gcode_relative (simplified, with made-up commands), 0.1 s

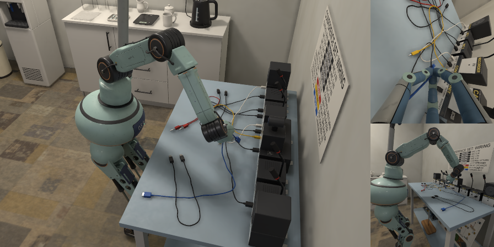R 506 -73 121, 14 76 -64, 91 15 37, 0, tips 0 -6 148, 5 5 148, -6 5 148. Base. Camera 596 -1158 1027, -20 76 -62, 97 25 0

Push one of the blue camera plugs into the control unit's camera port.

G91 G1 X-7.2 Y-7.0 Z3.4 A0.0 B0.0 C0.0 S15.9
